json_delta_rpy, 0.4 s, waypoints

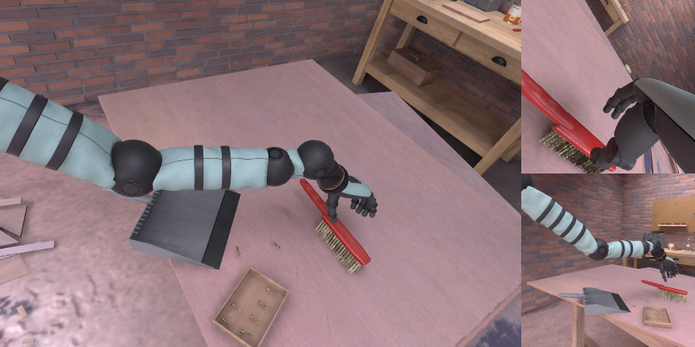R 713 -279 940, 9 -29 -95, 100 0 9, 56, tips 15 11 124, 24 83 126, 5 82 125, -14 82 122, -35 82 109. Base. Camera 222 -519 1536, 44 53 -72, 85 -51 15

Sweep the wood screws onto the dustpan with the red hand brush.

{"arm": {"position": {"x": -0.7, "y": 0.4, "z": -0.4}, "rotation": {"roll": 0.1, "pitch": 0.0, "yaw": -0.1}, "grip": 0.59, "thumb": {"thumb_x": 0.1, "thumb_y": 0.1, "thumb_z": 0.0}, "index": {"index_x": 0.3, "index_y": 0.2, "index_z": 0.0}, "middle": {"middle_x": 0.0, "middle_y": 0.0, "middle_z": -0.3}, "ring": {"ring_x": 0.1, "ring_y": 0.2, "ring_z": 0.0}, "little": {"little_x": -0.5, "little_y": 0.7, "little_z": 0.1}}, "base": {"forward": 2.9, "left": -4.1, "turn_left": 0.0}}
